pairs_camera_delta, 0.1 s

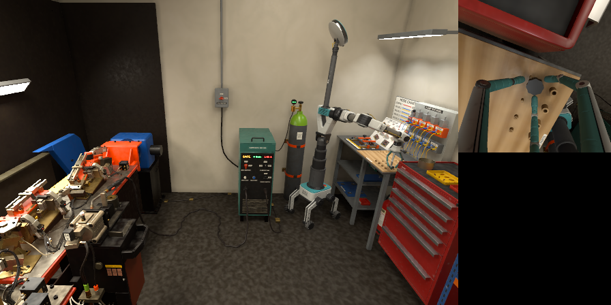R 1436 125 2299, 0 93 36, -98 -7 18, 50, tips 0 -31 199, 27 16 199, -27 16 199. Base. Camera 1830, 0 -93 -36

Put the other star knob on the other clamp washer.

position x=+0 y=+0 z=+0 grip=-8 thumb thumb_x=+0 thumb_y=+4 thumb_z=+0 index index_x=-4 index_y=-2 index_z=+0 middle middle_x=+4 middle_y=-2 middle_z=+0 | base forward=+0 left=+0 turn_left=+0.0
